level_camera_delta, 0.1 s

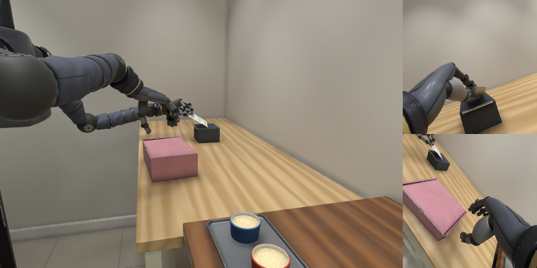R -132 168 769, 14 98 11, 77 -18 61, 62, tips 15 11 123, 21 88 125, 6 87 126, -12 89 122, -27 90 109. L -60 215 1270, 80 50 -33, -56 82 -13, 0, tips 15 -39 124, 23 -49 125, 6 -54 124, -10 -42 56, -22 -41 51. Base. Camera 357, 0 25 97, 100 0 0

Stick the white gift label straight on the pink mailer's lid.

R500500500500500500499t500500500i500500500m500500500r500500500 L480465495500500500501t501496498i500499500m500502499r500499500l500499500 B500500500
